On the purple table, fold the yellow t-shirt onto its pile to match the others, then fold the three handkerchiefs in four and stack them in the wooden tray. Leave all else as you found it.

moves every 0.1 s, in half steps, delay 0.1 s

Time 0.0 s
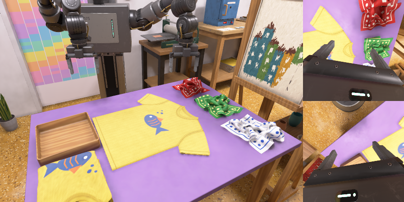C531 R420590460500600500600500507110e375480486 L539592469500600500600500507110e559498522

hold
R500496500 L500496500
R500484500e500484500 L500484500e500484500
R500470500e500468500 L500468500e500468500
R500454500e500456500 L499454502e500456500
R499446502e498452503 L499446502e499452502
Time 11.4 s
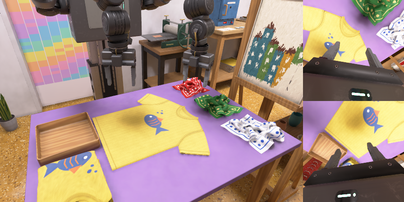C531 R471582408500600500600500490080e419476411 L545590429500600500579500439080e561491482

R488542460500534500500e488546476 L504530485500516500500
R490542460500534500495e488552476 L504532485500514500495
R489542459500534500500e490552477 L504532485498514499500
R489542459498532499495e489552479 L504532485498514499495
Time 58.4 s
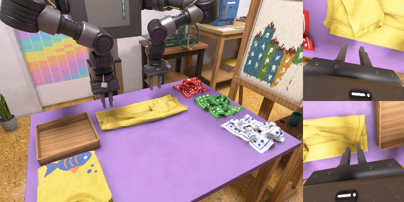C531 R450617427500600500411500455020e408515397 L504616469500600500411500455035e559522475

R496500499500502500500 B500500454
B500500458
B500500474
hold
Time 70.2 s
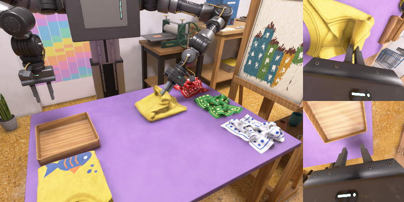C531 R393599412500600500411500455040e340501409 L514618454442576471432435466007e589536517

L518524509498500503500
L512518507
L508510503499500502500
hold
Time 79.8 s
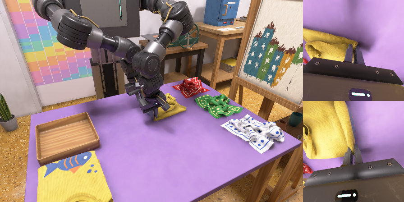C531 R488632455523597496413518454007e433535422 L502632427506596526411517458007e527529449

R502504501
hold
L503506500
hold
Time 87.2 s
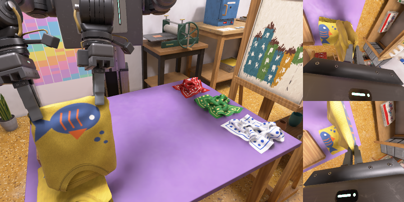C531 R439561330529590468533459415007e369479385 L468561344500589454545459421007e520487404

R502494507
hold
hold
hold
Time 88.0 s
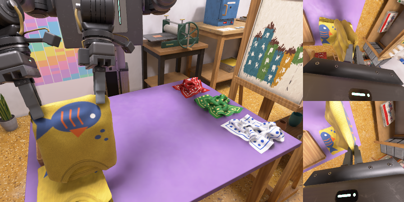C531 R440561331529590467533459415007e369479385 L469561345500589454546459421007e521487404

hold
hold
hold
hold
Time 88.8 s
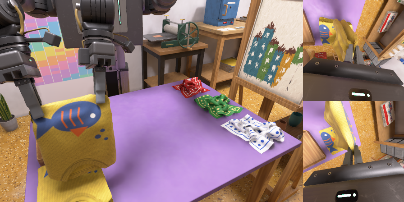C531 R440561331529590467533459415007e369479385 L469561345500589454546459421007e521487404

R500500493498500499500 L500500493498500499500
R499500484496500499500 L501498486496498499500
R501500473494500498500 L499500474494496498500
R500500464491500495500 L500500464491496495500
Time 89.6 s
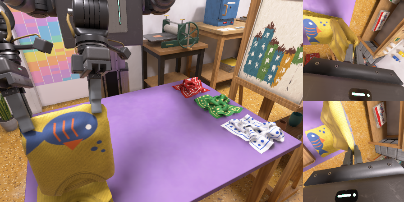C531 R440561319533585459531450419007e370483383 L469561333506584446547450427007e515489403

R508498443485500493500 L510498445485494493500
R509500446485500493500 L509498446485494493500
R510500445486500495500 L509500446486496495500
R511502446488500493500 L511502446489496494500
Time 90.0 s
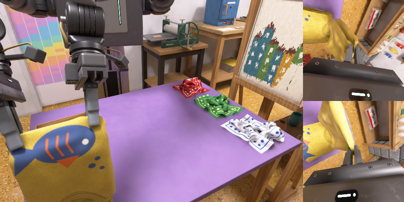C531 R442561307537579452529441425007e372488381 L471561322512578439547441434007e509492401

R514504445488502493500 L514506445489496494500
R515508448489502494500 L515508448489498494500
R513510454491502495500 L513510454490498497500
R512508461492502497500 L512508461491498498500
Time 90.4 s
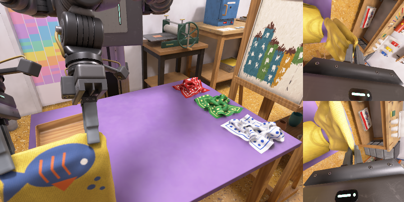C531 R445562296539574446526434429007e376494379 L474562311516573434546435439007e503497401

R509506472492500497500 L509508472492498497500e478514499
R507504480494500498500 L506502479
L503500490
R501498498
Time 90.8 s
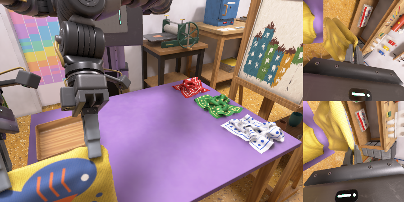C531 R447564290540571443524431431007e381498378 L475564305518571432546432442007e499500400

R500500500
hold
hold
R498504503 L498504503
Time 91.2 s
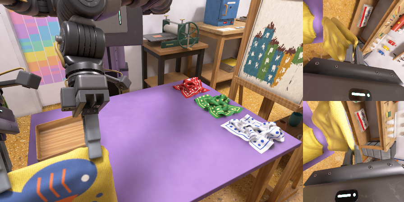C531 R447564290540571443524431432007e381499378 L476564305518571432546432442007e499500400

R497508508 L497508508
R493514512 L493516512
R492520517502500501500 L493520515
R490526520 L491526518502500501500
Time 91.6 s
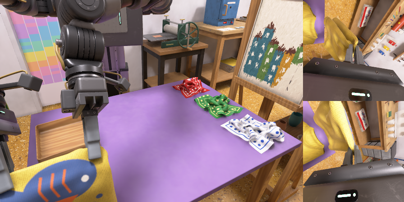C531 R446566292540571443524431431007e380499378 L474566306518571431546432442007e499501400

R489530521502500501500 L489530521
R489532524503500500500 L489532524502502501500
R488530526504500501500 L488530526502502501500
R488530526 L488530526502500501500
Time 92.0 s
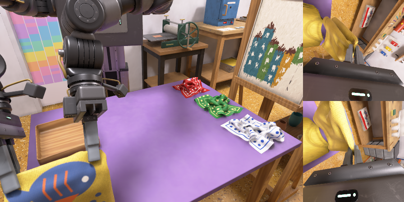C531 R444573296540573444524433430007e376501378 L472572311517572432546433441007e501503400

R488530526 L486532527502500501500
R485532526502500501500 L488530526502500501500
R486530527 L488530526502500501500
R486530527502500501500 L486530527503500500500
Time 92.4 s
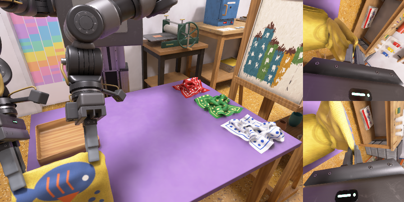C531 R441579302539574445525434429007e371502378 L469579316516572433546435440007e502506399

R486530527 L486530527
R486528527502500501500 L486528527502500501500e499506502
R486528527 L486528527502500501500
R486528527502498501500 L485528529502500501500
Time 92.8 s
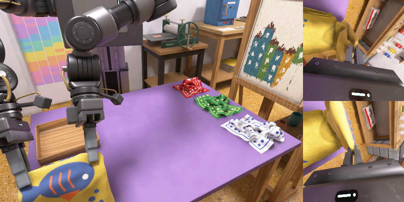C531 R438585307538575446526435428007e367504378 L467585322515574434546436439007e502508399

R488530529 L485530529502500501500
R486528527503500500500 L486530527502500501500
R485528529 L487528530
R485526529502500501500 L486526527503500500500
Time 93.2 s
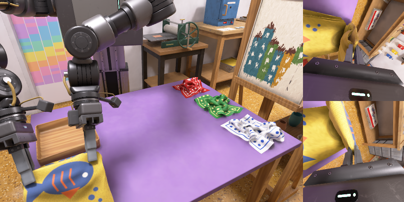C531 R435591313538576447526436427007e363507379 L464591327515574435547437438007e502511399

R487528530 L485528529
R487528530502500501500 L485528529502502501500
R485528529 L488528529502502501500
R486528527503498502500e476526505 L488530529503500502500
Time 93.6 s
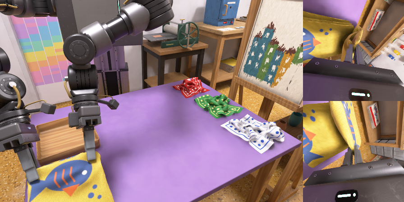C531 R432597319538577448527437427007e359509379 L461597333514575436546438437007e501515399

R486528527e476528505 L485530529
R485530529502500501500e483520502 L485528529502500501500
R485530529503500500500 L487530530
R487528530504500501500 L486526527503500502500
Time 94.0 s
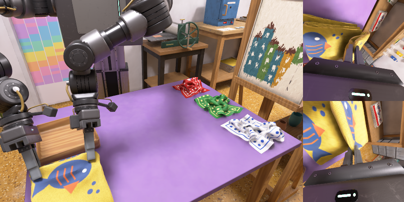C531 R429603325537578450528439426007e355514380 L458603339513577437547439436007e500519399

R487528530 L485528529
R485526529502500501500 L485528529504500501500e490514500
R484524531502500501500 L486524532e483510502
R484522533503498502500 L486520532502502501500
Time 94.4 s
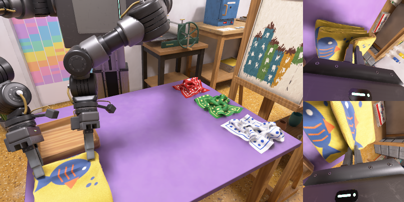C531 R426609331537579451528441425007e352517381 L455609345512578439547441434007e498522399

R484518533 L484518533502502501500
R484516533502500501500 L484518533
R484516533 L483516535502500501500
R484512531502500501500 L484512531502500501500
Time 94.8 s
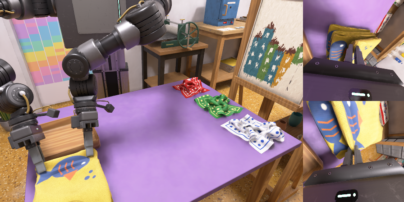C531 R423613338536580452529442424007e348519382 L451613352511579440547442433007e496525400

R485508526e476512509 L488510526503500500500
R491506521e478516509 L489508521503500500500
R493506515e485512506 L493506515
R497502508e490504503 L495504509
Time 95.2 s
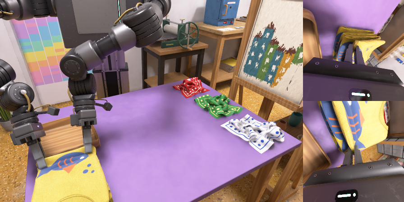C531 R420615343536581453529442424007e344521384 L449615357511580440547443433007e493527400

Re496504502
hold
hold
R498498506503500500500 L500498507502500501500
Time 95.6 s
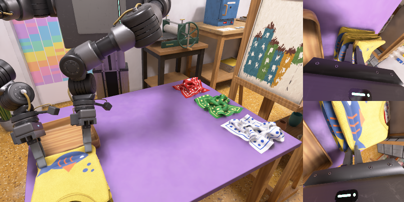C531 R420615343536581453529442424007e343522384 L448615358511579440547443433007e493527400

R497496510503498500500 L499494512
R496494512 L497492513502500501500
R496494512 L497492513
R497496508502500501500 L498496509502500501500
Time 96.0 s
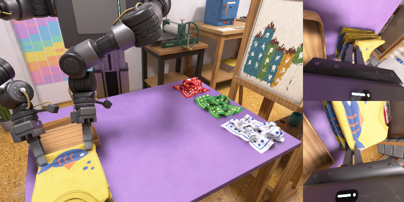C531 R419614345536581454530443423007e342521385 L448614360511580441548444432007e493527400

L500498503
hold
hold
R500498500500500500525 L500500500500500500525
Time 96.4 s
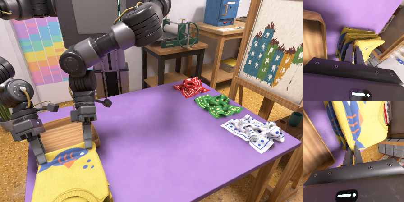C531 R419614346536582455530444423007e342521385 L448613360510580441548444432007e493526400

hold
hold
hold
hold
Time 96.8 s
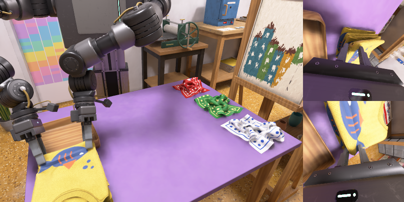C531 R419613346536582455530444423032e342521385 L448613360510580441548444432032e493526400

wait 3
R496492505 L498492506
R493484510 L496484512502500501500
R489474517502500501500 L493474520e493478500
R486468522503500502500 L493466525504500501500e487458500
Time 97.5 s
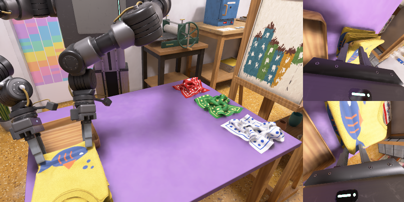C531 R418612347536582455530444423032e340520385 L447612361510581442548445432032e493526400

R482458524506498502500 L493458532506500502500e484436498
R479452527508498503500 L498452536508500503500e490428500
R479448527511498506500 L501450538512502504500e504428501
R481446525514498508500 L505446539515504507500e519422502
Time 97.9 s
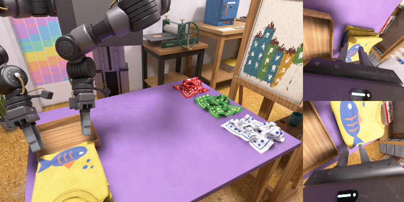C531 R415604351535584458532447421032e337513387 L446604367508583444549448430032e491514400

R483450525518498509500 L512448540518504509500e532432502
R485450523518498509500 L515450539518504509500e544444501
R485456519517498508500 L516456535517504508500e542446504
R488464516512498507500 L515464529514502505500e532446507
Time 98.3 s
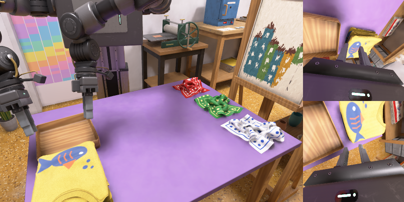C531 R411593357531590468536458417032e335501389 L448593376502589454549459423032e497500400

R491472511509498505500 L514472521509502505500e527456508
R494480508508498503500 L511480516508502503500e522478504
R498490503 L505490509
L503496502
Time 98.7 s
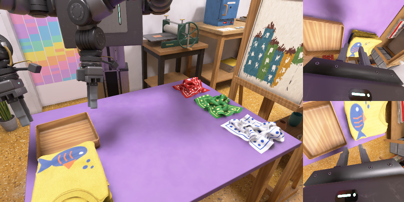C531 R408587359528593475538465414032e335495390 L451587381498592460549466420032e503492402

hold
hold
hold
B499500505
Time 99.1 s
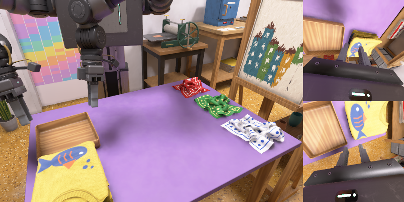C531 R409587359528593476538466414032e336495390 L451586381498592461549467419032e504491402

B498500513
B496500523
B495500532
R504498501 B493500542
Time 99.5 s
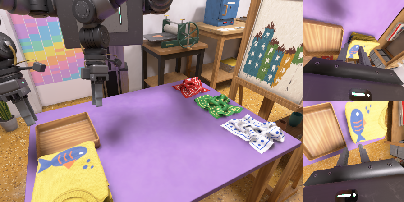C531 R414587359529593477542466416032e339495388 L455587382500592461552467421032e506491404

B492500550
B490499558
L503498502 B489499564
R502500501 B487499571
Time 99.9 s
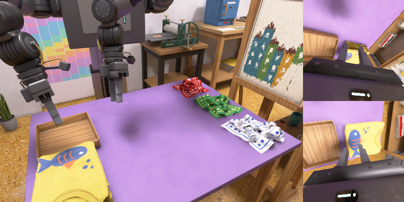C531 R435587360532593481554466423032e355495378 L472587389506592461563467430032e518491417

L502498501500498500500 B487499577
L502500501 B486499580
R502498501 L502500501 B486499583
B485499587
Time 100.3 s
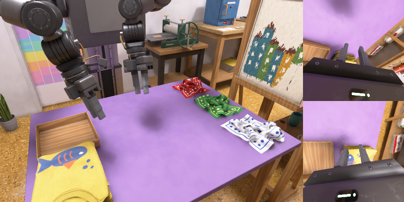C531 R464587367535593489569466436032e381495368 L494587404514592464577467446032e532491440

R500498503 B485499588
B484499589
B485499587
B485499586
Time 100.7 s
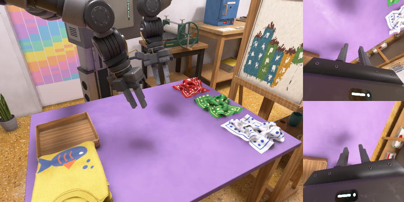C531 R494587383537593497583466455032e413495363 L514586426522592468588467466032e542491470

B486499582
B487499578
B488499572
B488499565
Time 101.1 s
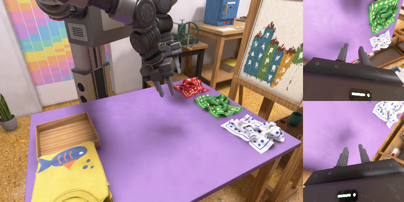C531 R517587404536593506591466475032e444495366 L527586450529592474593467487032e545491500

R498500499 B490499557
B491499550
L498500499 B493499541
R500500497 L500500497 B494500531
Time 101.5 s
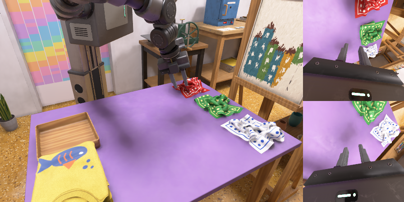C531 R531587421535593511594466490032e466495372 L533586468533592479594467502032e542491522

B496500522
R497500498 B497500513
R497500498 L498500496500502500500 B502500504
B513500497
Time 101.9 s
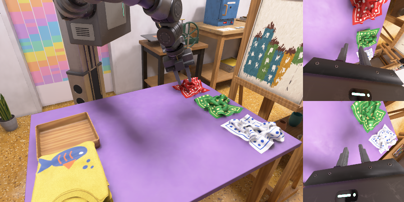C531 R534586427534593513594466495032e474495376 L534586475534592481594467507032e540491531

B528500493
B542499489
L511506499 B552499486
B557499486
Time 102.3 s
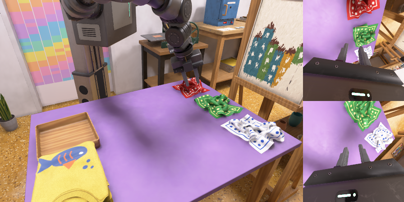C531 R544586421535593513594466493032e482495372 L545586469534592480594467505032e549492526

B554499489
B545499490
B531499494
B515499498
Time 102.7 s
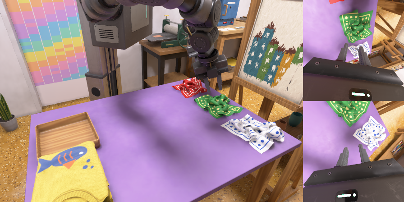C531 R562587410535593512594467490032e497495364 L565587458532592479594467502032e570492515

hold
hold
hold
hold
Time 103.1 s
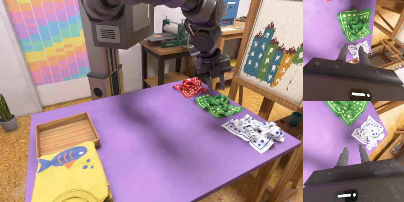C531 R562586410535593512594466490032e500495362 L565586458533592479594467502032e574492513

hold
hold
hold
hold
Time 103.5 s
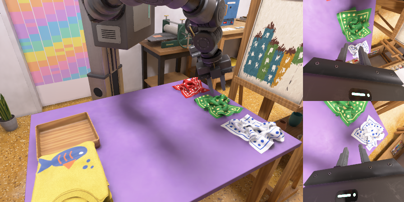C531 R563587410535593512594466490032e500495362 L566587457533592479594467502032e574492513

R497502508500504500500 L501502506 B500500500
R497506513502510501500 L505506509500502503500
R497510523504516501500 L506510515
R494512534506520502500 L507512520499502504500
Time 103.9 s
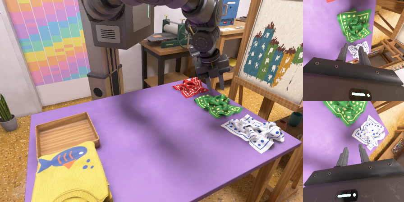C531 R563587412535593511593466486032e501495363 L566587458532592479595468501032e575492515

R488516541506526502500 L509516527499502504500
R487516546506530502500 L511518531500504507500
R489518550508532503500 L513520533500504507500
R489520550508534503500 L513520533500504507500
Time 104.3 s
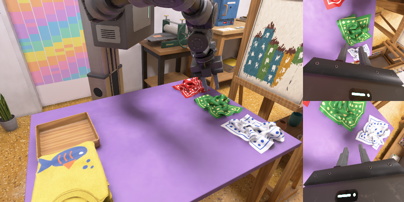C531 R560591420536593508589469466032e507497366 L568591464528594478596472499032e579495521

R488520551509534502500 L513518533500504507500
R488520551507534500500 L511518531500504507500
R487520550508534503500e553502553 L510520530500504507500
R488518549508534503497 L511520531500504507497
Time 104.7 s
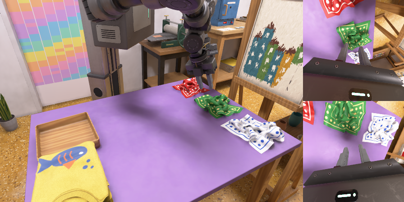C531 R558595431536593505578473444032e517499375 L570595471522595477597476497032e584499530

R489518550508532503500 L512520534500504507500
R488520551508532503500 L512518534501504506500e514512541
R488520549507534500500 L511518531501504506500e512510540
R488518549507534500500 L511518531500504507500e511512541
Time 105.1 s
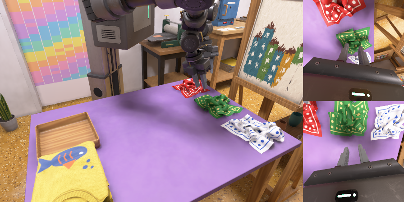C531 R556599441535594502563478426029e527500386 L573599477517596476598481494029e587502539

R487518550508534503500 L511520531500504507500e512518544
R488520551508534503500 L511520531500504507500
R488520551508534503500 L513520533500504507500
R488520549508534503500 L511520531500504507500
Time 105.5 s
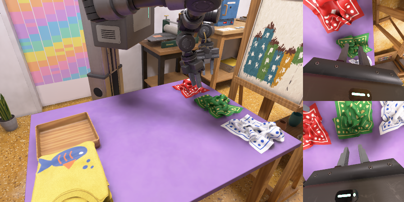C531 R553603451533594498543483412029e536502400 L575603484512596476599486491029e590506548

R488518549509534502500 L510520530498504506500
R488520549507532500500 L511518531498504506500
R488520549506532502500 L511518531501504506500
R488518551508534503497 L512520534501504506497
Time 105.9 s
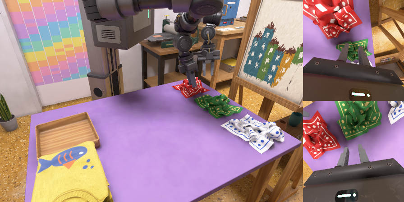C531 R551607461531595496521489403029e542506414 L578607490507596475599490488029e591510558

R489518550509534502500 L511520531500504507500
R488520549509534502500 L512518530500504507500
R488520549508532503500 L511518531500504507500
R486518547508532503500 L510520530500504507500e498508532
